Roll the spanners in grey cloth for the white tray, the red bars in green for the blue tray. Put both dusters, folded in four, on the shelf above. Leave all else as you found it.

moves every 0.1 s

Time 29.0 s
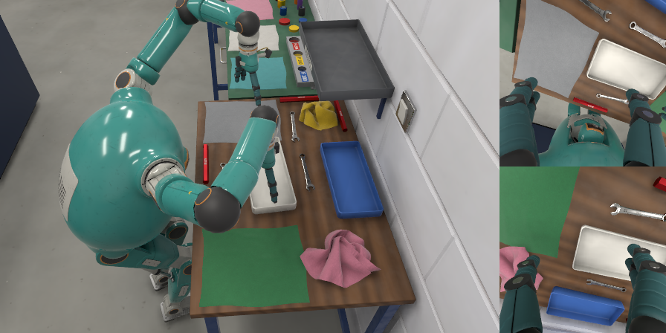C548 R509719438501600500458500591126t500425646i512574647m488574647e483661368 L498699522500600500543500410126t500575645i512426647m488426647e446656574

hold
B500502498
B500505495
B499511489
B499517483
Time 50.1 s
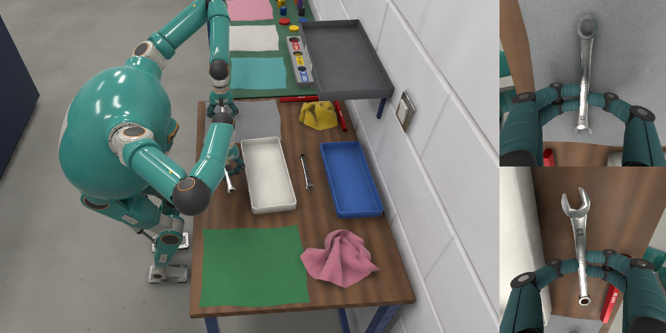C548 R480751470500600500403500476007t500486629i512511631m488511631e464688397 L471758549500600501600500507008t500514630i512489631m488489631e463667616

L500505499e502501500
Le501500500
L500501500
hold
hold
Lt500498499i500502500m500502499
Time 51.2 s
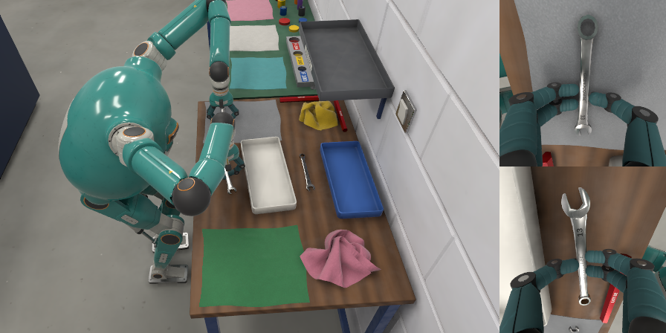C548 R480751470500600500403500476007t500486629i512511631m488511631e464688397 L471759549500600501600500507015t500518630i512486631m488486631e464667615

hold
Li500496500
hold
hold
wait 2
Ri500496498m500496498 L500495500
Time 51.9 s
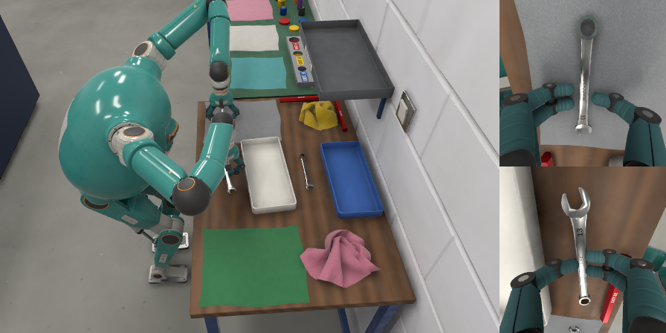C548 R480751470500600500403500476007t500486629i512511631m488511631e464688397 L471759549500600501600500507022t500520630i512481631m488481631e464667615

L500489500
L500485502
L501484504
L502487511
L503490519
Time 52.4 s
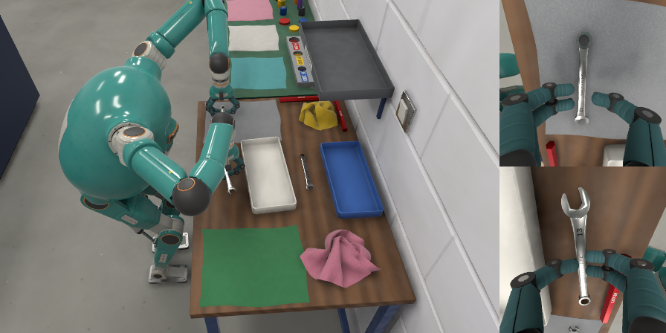C548 R480751470500600500403500476007t500486629i512511631m488511631e464688397 L472752551500600500600500507022t500520630i512481631m488481631e459665619

L504491529
L506491537e471505532
L507492542e467507533
L507492543500500500500e465509531
L507492543
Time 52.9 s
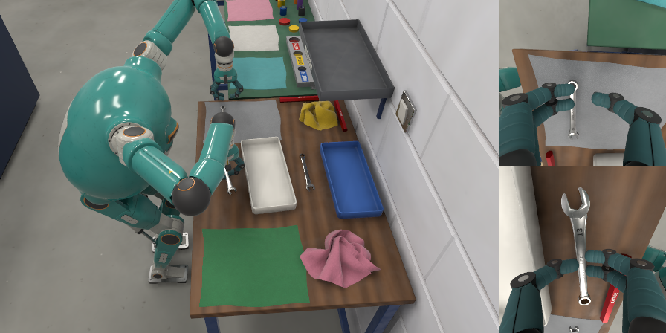C548 R480751470500600500403500476007t500486629i512511631m488511631e464688397 L475747573500600500600500507022t500520630i512481631m488481631e443668636

L507491542
L506492538
L505493533
L504495526
L503497518
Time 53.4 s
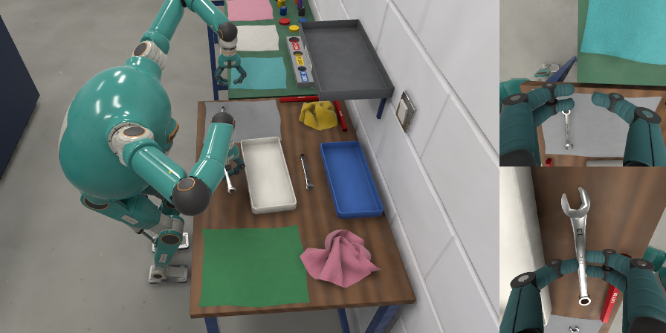C548 R480751470500600500403500476007t500486629i512511631m488511631e464688397 L478743590500600500600500507022t500520630i512481631m488481631e429675646

L502498509
L501499503
hold
hold
R500499507
R499498514500501500500e513498513
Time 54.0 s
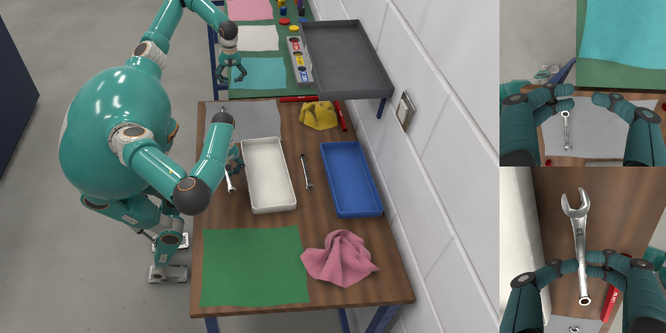C548 R480751471500600500403500476007t500486629i512511631m488511631e465688398 L478743593500600500600500507022t500520630i512481631m488481631e428675647

R499497521e519498520
R498496527500502500500e523498524
R497496533500503500500e527499530
R498496536500503500500e527497535
R498496538500502500500
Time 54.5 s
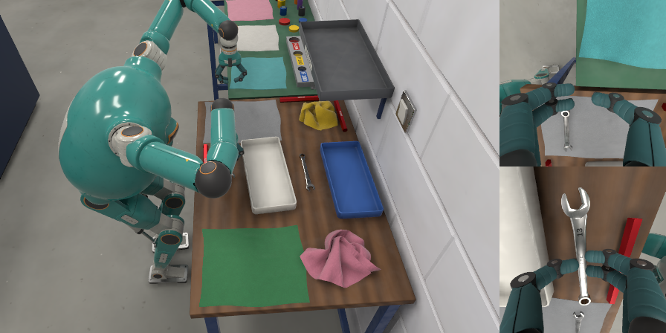C548 R479749484500600500402500480007t500486629i512511631m488511631e478687412 L479743593500600501600500507022t500520630i512481631m488481631e428675646

R497496538500502500500
R496497537500503500500
R496499537500503500500
R496500538500502499500
R495500538500502499500
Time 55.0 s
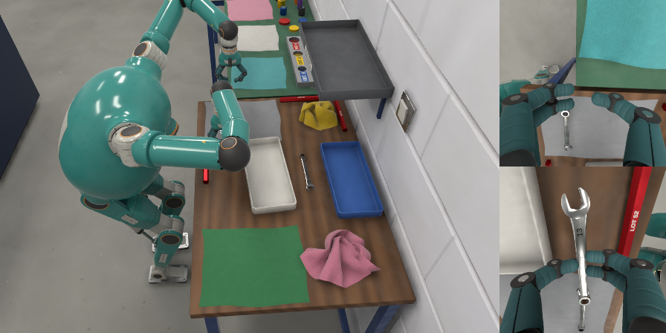C548 R477748505500600499401500485007t500486629i512511631m488511631e489686434 L479743593500600501600500507022t500520630i512481631m488481631e428675646

R495500538501502500500e509497539
R495500538501503500500e506495539
R495500538
R495500538500502500500
R495500538500502500500
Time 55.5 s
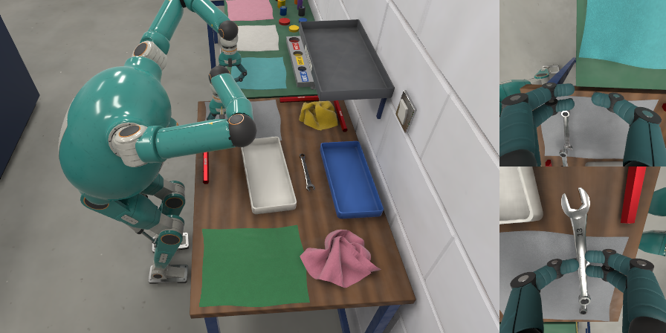C548 R474748528500600499401500489007t500486629i512511631m488511631e492685456 L479743593500600501600500507022t500520630i512481631m488481631e428675646

R495501537501503500500
R495501535
R496501532500502499500
R497503525e496499525
R498507518501501500500e497501517
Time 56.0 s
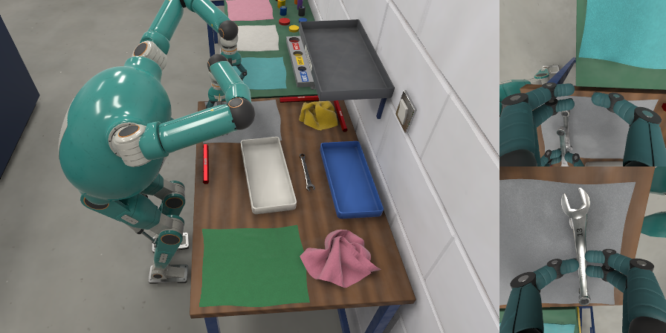C548 R472749546500600499400500493007t500486629i512511631m488511631e491686475 L479743593500600501600500507022t500520630i512481631m488481631e428675646

R499509511
R499510507
R499506504
hold
hold
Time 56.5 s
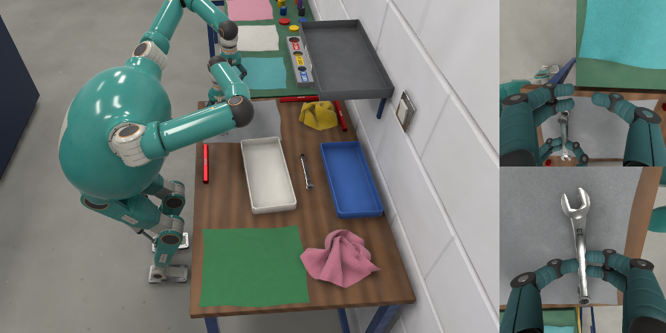C548 R471753550500600500400500493007t500486629i512511631m488511631e491688478 L479743593500600500600500507022t500520630i512481631m488481631e428675647

hold
hold
R501503499
R502505498500501500500
R502506498500502500500
R501505499
